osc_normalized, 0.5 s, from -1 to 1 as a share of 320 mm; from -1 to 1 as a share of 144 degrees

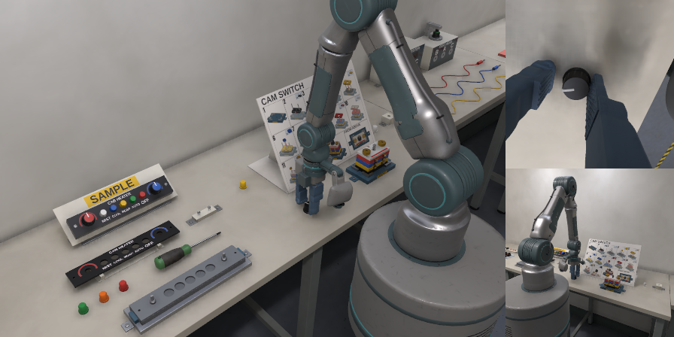R 366 67 16, -6 0 -100, -100 -5 6, 40. Base. Camera -475 775 956, 69 -42 -59, -52 -86 0

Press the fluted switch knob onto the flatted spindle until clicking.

[-0.001, 0.000, 0.000, 0.000, 0.000, 0.000, 0.55, 0.000, 0.000, 0.000]
